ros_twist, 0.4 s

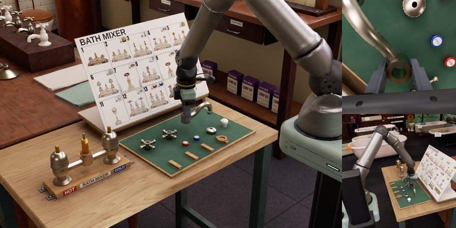R 209 -441 889, 1 0 -100, 50 87 0, 36. Base. Camera 1186 677 1680, -56 -69 -47, -77 64 -1

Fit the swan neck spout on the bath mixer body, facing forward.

twist: {linear: {x: 0.213, y: 0.000, z: 0.090}, angular: {x: 0.01, y: 0.01, z: -0.76}}
gripper: {position: 0.000}
cmd_vel: {linear: {x: 0.000, y: 0.000}, angular: {z: 0.000}}
